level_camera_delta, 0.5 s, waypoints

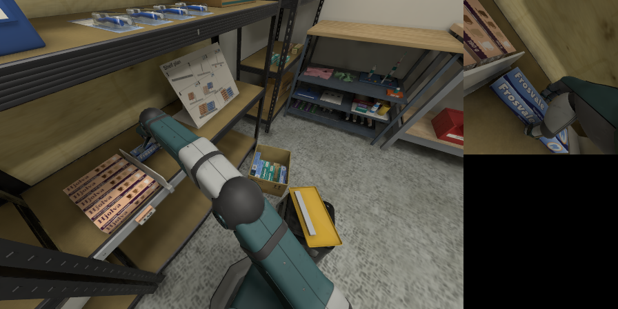R -336 470 483, 1 97 25, -84 -13 53, 56, tips 16 11 125, 22 81 126, 3 82 126. Base. Head 35 49. Camera 1129, 0 75 66, 100 0 0

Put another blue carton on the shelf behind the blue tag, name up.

R502482499500500500501t500499500i499501500m501501500 B500500500 E500500
